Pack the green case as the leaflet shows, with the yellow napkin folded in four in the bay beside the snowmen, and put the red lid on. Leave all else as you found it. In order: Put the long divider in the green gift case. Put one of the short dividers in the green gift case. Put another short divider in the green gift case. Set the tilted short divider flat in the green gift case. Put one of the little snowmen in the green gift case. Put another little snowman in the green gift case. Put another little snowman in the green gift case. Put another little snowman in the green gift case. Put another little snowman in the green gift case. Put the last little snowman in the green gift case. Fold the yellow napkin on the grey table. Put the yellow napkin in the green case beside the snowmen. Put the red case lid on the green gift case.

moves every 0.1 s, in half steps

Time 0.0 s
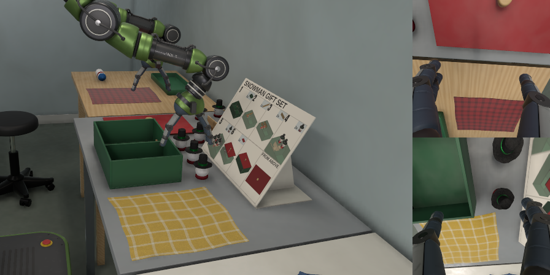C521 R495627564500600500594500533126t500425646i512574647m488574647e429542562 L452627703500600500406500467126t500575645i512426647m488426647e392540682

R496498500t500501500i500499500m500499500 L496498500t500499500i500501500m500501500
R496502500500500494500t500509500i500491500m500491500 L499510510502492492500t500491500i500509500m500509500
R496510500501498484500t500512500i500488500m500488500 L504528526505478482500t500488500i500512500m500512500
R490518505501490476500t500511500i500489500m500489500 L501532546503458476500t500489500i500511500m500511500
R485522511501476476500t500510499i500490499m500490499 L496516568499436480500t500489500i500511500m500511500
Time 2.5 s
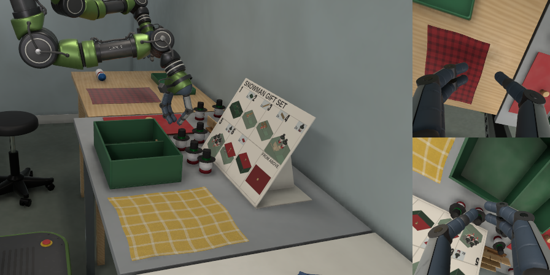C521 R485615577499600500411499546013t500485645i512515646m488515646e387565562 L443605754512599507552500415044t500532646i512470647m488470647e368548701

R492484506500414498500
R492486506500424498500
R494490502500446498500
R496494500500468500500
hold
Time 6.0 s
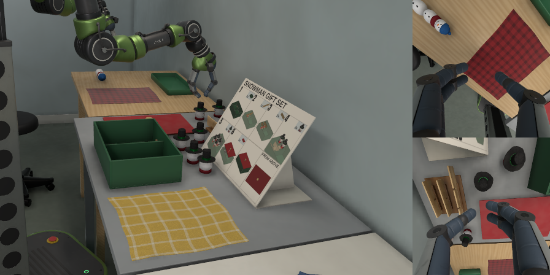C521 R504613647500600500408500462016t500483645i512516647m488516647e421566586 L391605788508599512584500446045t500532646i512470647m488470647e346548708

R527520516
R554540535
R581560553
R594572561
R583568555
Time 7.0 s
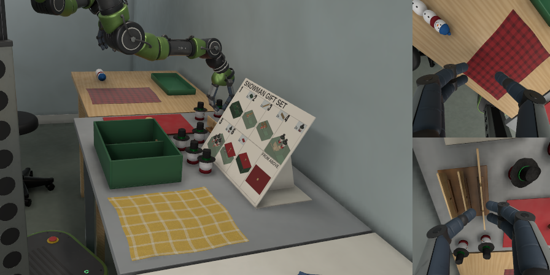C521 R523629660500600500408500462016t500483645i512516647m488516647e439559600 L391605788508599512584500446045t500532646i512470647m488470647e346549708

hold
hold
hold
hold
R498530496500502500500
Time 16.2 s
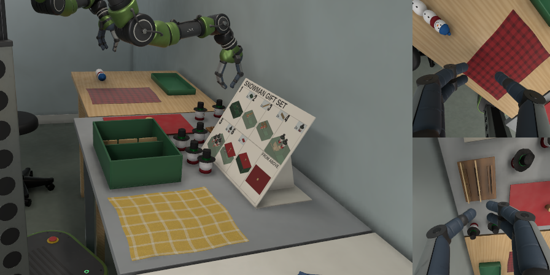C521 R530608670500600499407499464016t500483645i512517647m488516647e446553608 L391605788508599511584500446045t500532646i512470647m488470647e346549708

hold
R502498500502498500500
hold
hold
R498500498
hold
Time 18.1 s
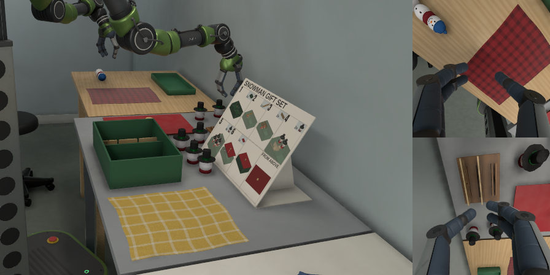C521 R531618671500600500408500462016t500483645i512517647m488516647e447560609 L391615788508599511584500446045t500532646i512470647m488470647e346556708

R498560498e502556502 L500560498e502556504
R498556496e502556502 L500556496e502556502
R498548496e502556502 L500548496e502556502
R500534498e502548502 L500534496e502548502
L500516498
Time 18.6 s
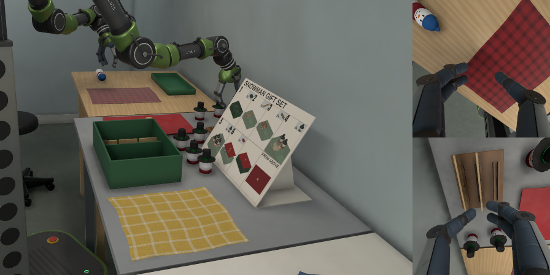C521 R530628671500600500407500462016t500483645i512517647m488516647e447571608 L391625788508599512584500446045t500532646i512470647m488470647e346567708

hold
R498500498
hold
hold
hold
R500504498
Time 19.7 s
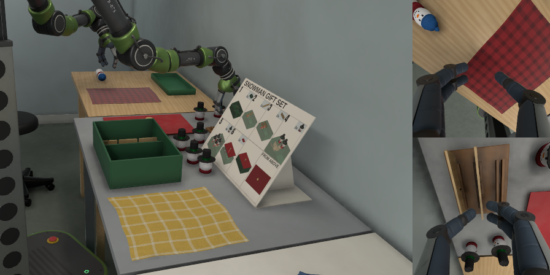C521 R531639671500600500407500462016t500483645i512516647m488516647e448572609 L391625788508599512584500446045t500532646i512470647m488470647e346569708

R500558498t500504500i500495500m500495500
R500536498t500504501i500494500m500494500
Rt500504500i500494500m500494500
Rt500505500i500494500m500494500
Rt500506500i500495500m500495500
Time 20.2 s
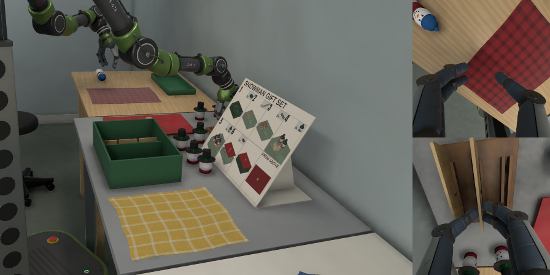C521 R531647671500600500407500462002t500489646i512508647m488508647e449571610 L391626788508599512584500446045t500532646i512470647m488470647e346569708

Rt500504498i500497498m500497498
Rt500511494i500492495m500491495
Rt500517490i500486492m500486492
Rt500518491i500485493m500485493
hold
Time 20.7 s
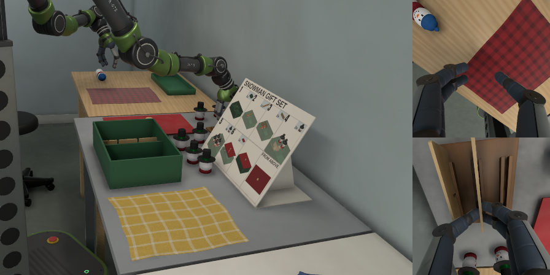C521 R531647671500600500407500462000t500491644i512507646m488507646e449572610 L391626788508599511584500446045t500532646i512470647m488470647e346569708

hold
Rt500516492
R500496498
hold
hold
R500458496
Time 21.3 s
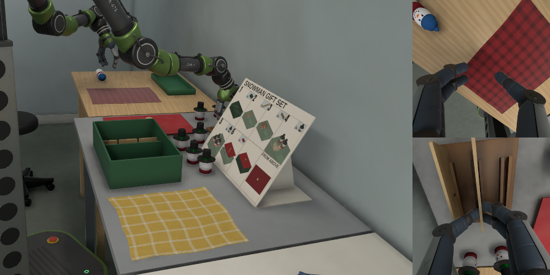C521 R531647671500600500407500462000t500491644i512507646m488507646e449571610 L391626788508599511584500446045t500532646i512470647m488470647e346569708

R494420494
R475386481500502500500
R448378465500504502500
R412398439498506502500
R385426421498508504500
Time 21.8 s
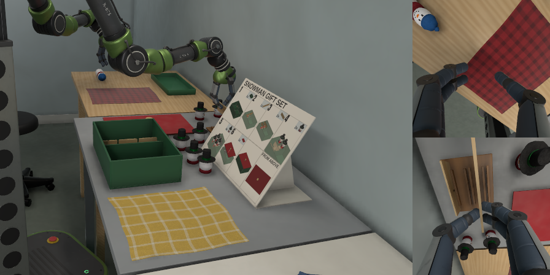C521 R523627665500600500407500464000t500491644i512507646m488507646e442577604 L391626788508599511584500446045t500532646i512470647m488470647e346569708

R366458408498510504500
R358478402498510506500
R356492398496510506500
R354498398496510506500
R354500398496512506500
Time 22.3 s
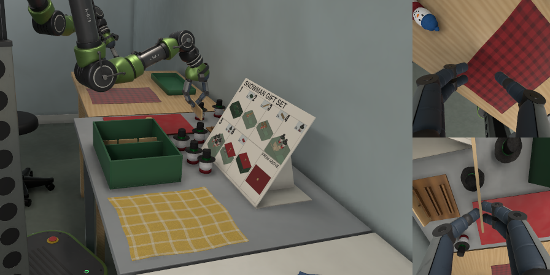C521 R495623647497600499405497470000t500491644i512507646m488507646e420586587 L391626788508599511584500446045t500532646i512470647m488470647e346569708

R354500398498512506500
R354500398498512506500
R354502398498510506500
R356502398498510506500
R360502402498510506500
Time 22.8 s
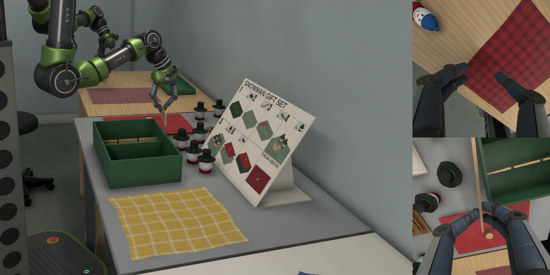C521 R467623627494600499403494478000t500491644i512507646m488507646e398587565 L391626788508599511584500446045t500532646i512470647m488470647e346569708

R379500413498508506500
R402498430498508504500
R437498454
R466500474
hold
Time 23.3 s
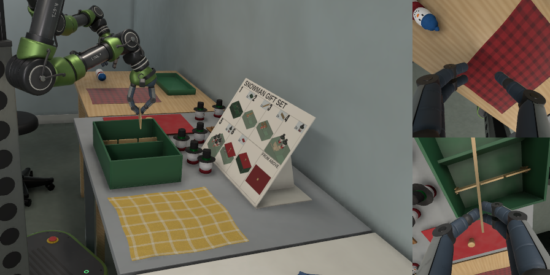C521 R451623617492600498402492482000t500491644i512507646m488507646e386581548 L391625788508599511584500446045t500532646i512470647m488470647e346569708

R496500496500500502500
hold
hold
R496520496500498500500
R494538494500496498500
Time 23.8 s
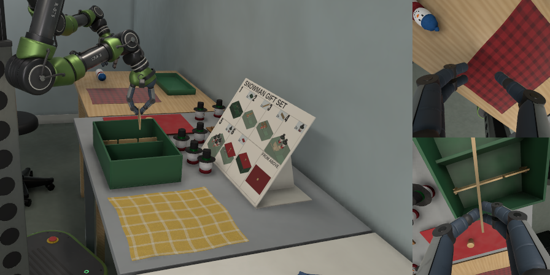C521 R451624617492600498402491481000t500491644i512507646m488507646e385580547 L391626788508599511584500446045t500532646i512470647m488470647e346569708

R494554492500492498500
R496556494500488498500
R496550496500482500500
R494542496500476500500
R494536496500476500500
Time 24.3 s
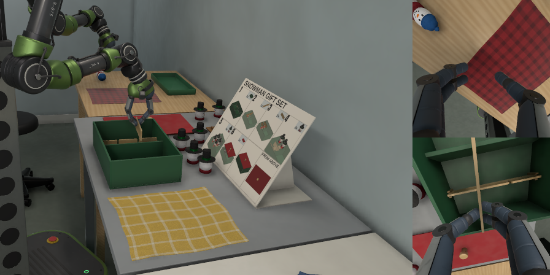C521 R450634616492600497405492471000t500491644i512507646m488507646e384579545 L391626788508599511584500446045t500532646i512470647m488470647e346569708

R494534496502478500500i500485493m500485493
R496532496
R496532496502492500500
R498532496
R500532498
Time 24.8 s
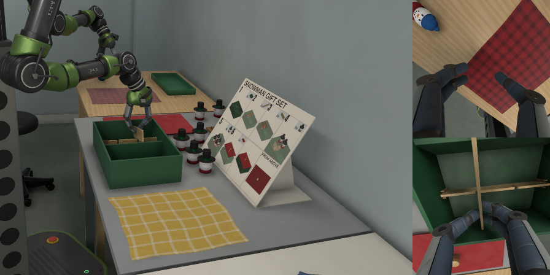C521 R449641616493600497407492463000t500491644i512507646m488507647e382578544 L391626788508599511584500446045t500532646i512470647m488470647e346569708

R500534498
R500534498
R500534498
R500532498
R500524498
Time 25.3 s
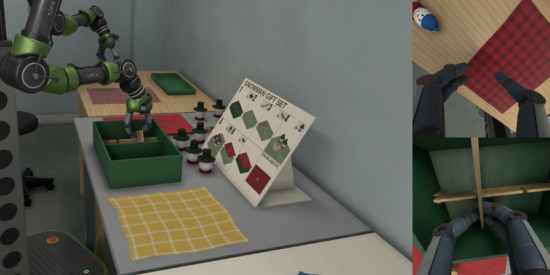C521 R449647616493600497407492463000t500492644i512507646m488507647e382579545 L391626788508599511584500446045t500532646i512470647m488470647e346569708

hold
Rt500515493m500484492
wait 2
Rt500508497i500492497m500492496 L500498498
Rt500501500i500499500m500500501
Rt500498500i500501500m500501500
Rt500497500i500503500m500503500
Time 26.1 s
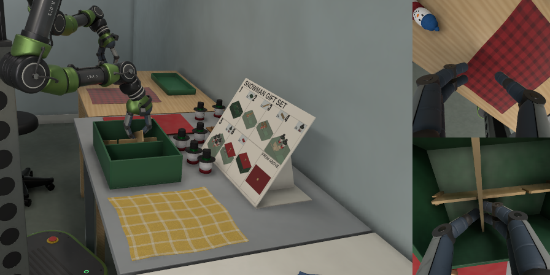C521 R449648616493600497407492463001t500490645i512508647m488508647e382579545 L391626788508599511584500446045t500532646i512470647m488470647e346569708

R500500498t500496499i500504499m500503499
R500492498t500495500i500506500m500507500
R500458498
R500418498m500504500
R500376500t500499501
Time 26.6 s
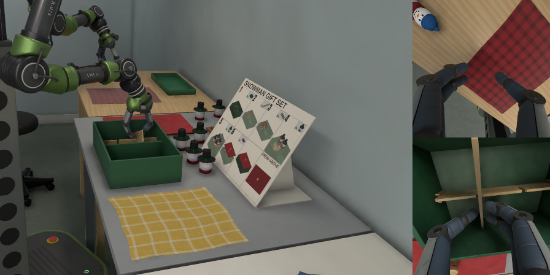C521 R449644616493600497407492463012t500485645i512514647m488515647e382578544 L391626788508599511584500446045t500532646i512470647m488470647e346569708

R506350502i500501500
R527340512
R554346525t500498500i500502500m500502500
R589372541500500498500
R617404555
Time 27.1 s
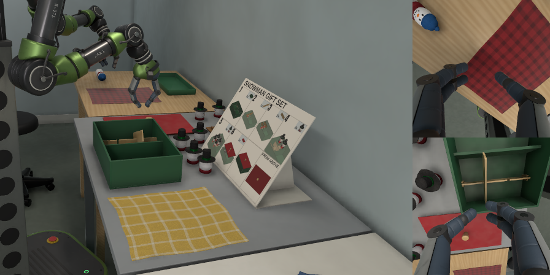C521 R456615619493600498407493463016t500483645i512516647m488516647e387583553 L391625788508599512584500446045t500532646i512470647m488470647e346569708

R640438564500498498500
R652464569500498496500
R658482571
R659490573502500496500
R659494575502502496500
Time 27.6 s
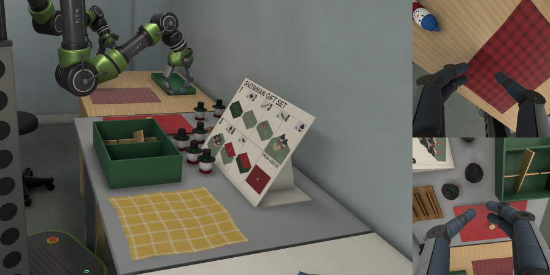C521 R485607633495600497407494463017t500482645i512516647m488517647e411588578 L391626788508599512584500446045t500532646i512470647m488470647e346569708

R659496575504502494500
R661498575504504494500
R661500575
R661500575502504494500
R659502575
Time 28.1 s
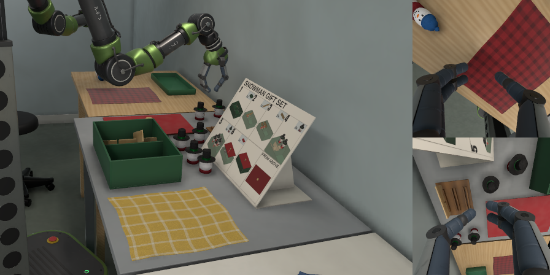C521 R516607648497600498407496464017t500482645i512516647m488517647e436581596 L391626788508599512584500446045t500532646i512470647m488470647e346569708

R655510573502502494500
R646528570
R617568555504498496500
R584606539504494496500
R545620521
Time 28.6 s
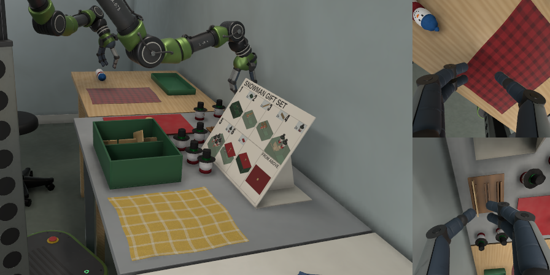C521 R544615661498600499407498464017t500482645i512516647m488517647e456569607 L391626788508599512584500446045t500532646i512470647m488470647e346569708

R521610509502494496500
R504574502
R498542498
hold
hold
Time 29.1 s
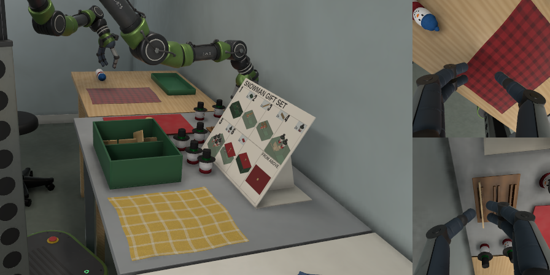C521 R546629662500600499408500462017t500482645i512516647m488517647e458567608 L391626788508599512584500446045t500532646i512470647m488470647e346569708

hold
hold
hold
hold
R500528498500502500500
R500556496
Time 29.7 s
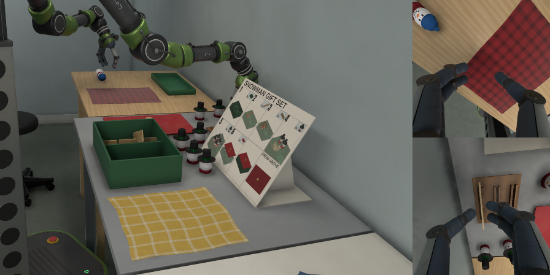C521 R546631662500600499407500462017t500482645i512516647m488517647e458567608 L391626788508599512584500446045t500532646i512470647m488470647e346569708

R502580496502502500500
R500582496502502500500t500504500i500495500m500496500
R500570496m500495500
R498554496t500505500i500495500m500495500
R498532498t500505500i500494500m500495500
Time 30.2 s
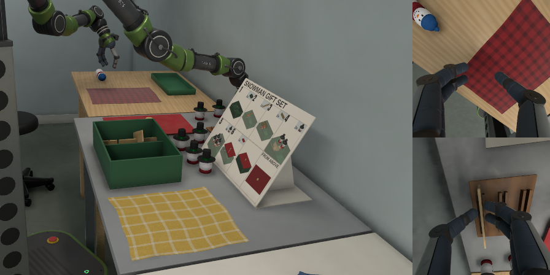C521 R547646662500600500407500463008t500486645i512512647m488512647e460565610 L391626788508599512584500446045t500532646i512470647m488470647e346569708

Rt500505500i500494500m500495500
Rt500505500i500494500m500495500
R498500498t500505500i500495500m500495500
Rt500503499i500497499m500498499
Rt500509495i500491495m500493496
Rt500516491i500486492m500487493
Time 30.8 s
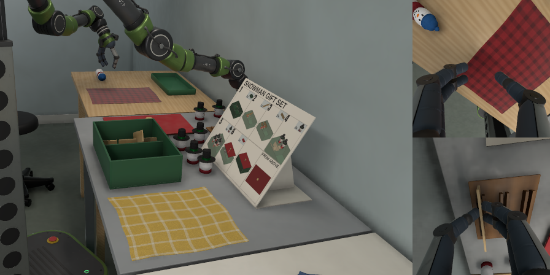C521 R547647662500600500407500463000t500491646i512508647m488508647e461564610 L391626788508599512584500446045t500532646i512470647m488470647e346569708

Rt500518490i500484492m500486493
R500492498i500485493
R498464498
R494430496
R478398497500498500500t500516492
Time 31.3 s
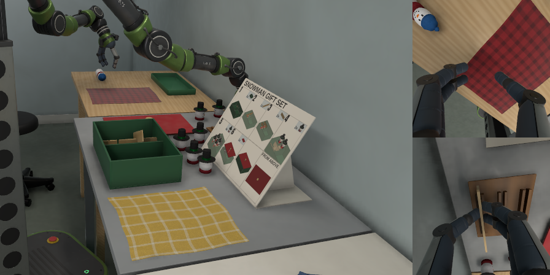C521 R547643662500600500407500463000t500492644i512507646m488508646e460565609 L391626788508599511584500446045t500532646i512470647m488470647e346569708

R454380499500496500500
R416388499500494502500
R382408499498492502500
R352438501498490504500
R336462500498488504500
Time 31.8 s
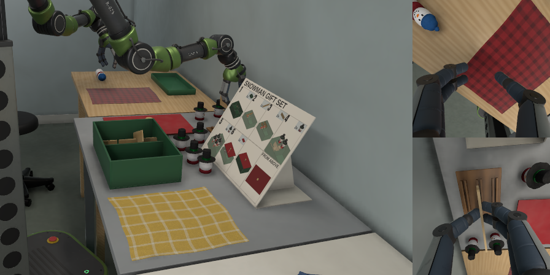C521 R531624662500600500409500459000t500492644i512507646m488508646e445576604 L391626788508599511584500446045t500532646i512470647m488470647e346569708

R328480500498484504500
R324490500498480504500
R324496500498476504500
R324498500498472504500
R324500500498470504500
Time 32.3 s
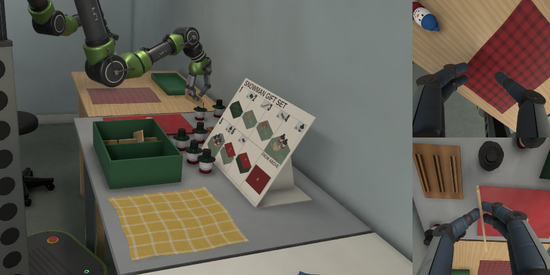C521 R497621663499600499415498448000t500492644i512507646m488508646e425585593 L391626788508599511584500446045t500532646i512470647m488470647e346569708

R324498500498466504500
R324498500496464504500
R326498500498460504500
R326498500498460504500
R324500500498460504500
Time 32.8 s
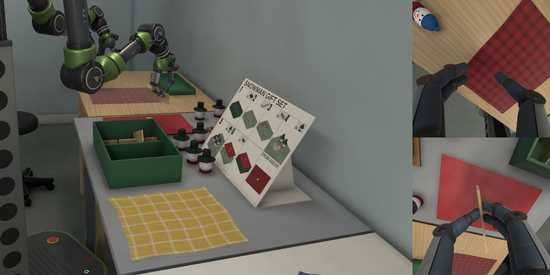C521 R463620663498600497430496429000t500492644i512507646m488508646e411588580 L391626788508599511584500446045t500532646i512470647m488470647e346569708

R324500500498464504500
R324500500496468504500
R324498500496470504500
R324498500496472504500
R326498500498472504500
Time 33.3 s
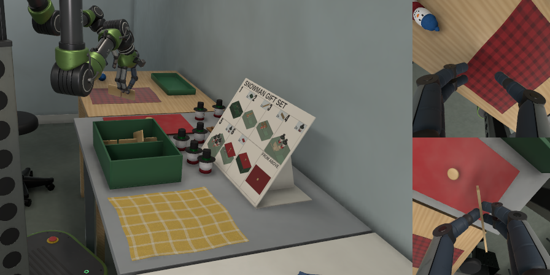C521 R429620664497600494447493415000t500492644i512507646m488508646e407588571 L391626788508599511584500446045t500532646i512470647m488470647e346569708

R332500500498474504500
R352500499498476504500
R378500499498482502500
R420500499498488502500
R456500499
